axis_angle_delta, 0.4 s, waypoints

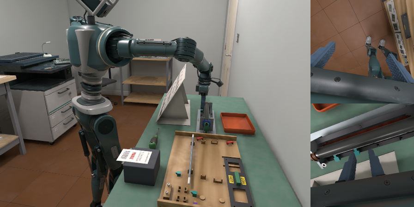R 469 -403 97, 0 0 -100, -83 -56 0, 27. L 367 328 270, 0 0 -100, 0 -100 0, 110. Base. Camera -447 -1125 532, 58 73 -35, 78 -62 -1

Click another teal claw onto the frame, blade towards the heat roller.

right position: -5.9 -6.6 1.3; rotation: 0.01 0.00 -1.00 28.6
left position: 0.0 0.0 0.0
base: 0.0 0.0 0.0
